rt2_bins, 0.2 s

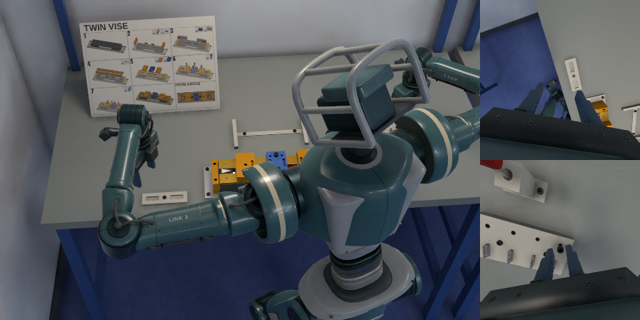R 362 -426 60, 0 0 -100, 17 -99 0, 23. L 363 414 176, 0 0 -100, 66 -75 1, 61. Base. Camera -687 597 1409, 60 -26 -75, -41 -91 -1

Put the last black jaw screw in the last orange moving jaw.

0 128 128 124 128 128 128 201 128 128 128 128 128 128 114 128 128 128
